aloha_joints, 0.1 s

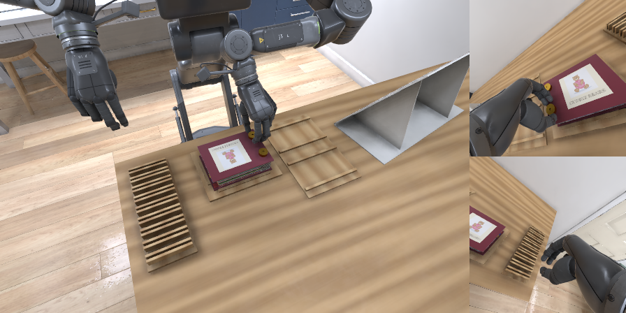R joints 95 75 -95 128 -121 68 -120, 421 -289 198, 0 0 -100, 100 1 0, 10, tips 15 34 124, 24 59 125, 7 59 125, -10 40 66, -22 39 60. L joints 69 18 -93 108 30 -98 104, 433 16 62, 2 1 -100, -97 -26 -2, 27, tips 16 -26 124, 24 -68 125, 7 -68 125, -10 -40 65, -21 -39 59. Torso joints 323. Base. Camera 863 -176 556, -59 19 -79, 31 95 0
[1.208, 0.315, -1.614, 1.886, 0.531, -1.711, 1.816, 0.28, 0.016, -0.026, 0.124, 0.024, -0.068, 0.125, 0.007, -0.068, 0.125, -0.010, -0.040, 0.065, -0.021, -0.039, 0.059, 1.660, 1.309, -1.652, 2.242, -2.113, 1.179, -2.103, 0.11, 0.015, 0.034, 0.124, 0.024, 0.059, 0.125, 0.007, 0.059, 0.125, -0.010, 0.040, 0.066, -0.022, 0.039, 0.060, 0.323, 0.000, 0.000, 0.000]

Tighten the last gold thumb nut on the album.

[1.209, 0.312, -1.616, 1.883, 0.533, -1.713, 1.813, 0.27, 0.016, -0.026, 0.124, 0.024, -0.067, 0.125, 0.007, -0.068, 0.125, -0.010, -0.040, 0.066, -0.021, -0.039, 0.059, 1.659, 1.310, -1.652, 2.241, -2.113, 1.176, -2.104, 0.10, 0.016, 0.034, 0.125, 0.024, 0.059, 0.125, 0.007, 0.060, 0.125, -0.010, 0.040, 0.066, -0.021, 0.039, 0.059, 0.323, 0.000, 0.000, 0.000]
